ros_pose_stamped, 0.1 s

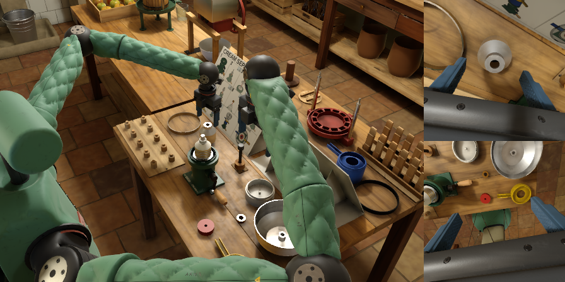R 634 -183 393, 0 0 -100, 0 -100 0, 110. L 778 284 109, 0 0 -100, 19 -98 0, 86. Base. Camera 68 -828 1112, 42 64 -65, 84 -55 0
right_pose: {position: {x: 0.6339, y: -0.1828, z: 0.3932}, orientation: {x: 1.000, y: 0.000, z: -0.001, w: 0.001}}
right_gripper: {position: 0.1100}
left_pose: {position: {x: 0.7776, y: 0.2843, z: 0.1089}, orientation: {x: 0.995, y: 0.097, z: -0.002, w: 0.001}}
left_gripper: {position: 0.0856}
base: {forward: 0.0000, left: 0.0000, turn_left: 0.000}

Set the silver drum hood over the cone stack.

right_pose: {position: {x: 0.6339, y: -0.1827, z: 0.3932}, orientation: {x: 1.000, y: 0.000, z: -0.001, w: 0.001}}
left_pose: {position: {x: 0.7773, y: 0.2830, z: 0.0963}, orientation: {x: 0.995, y: 0.097, z: -0.002, w: 0.001}}
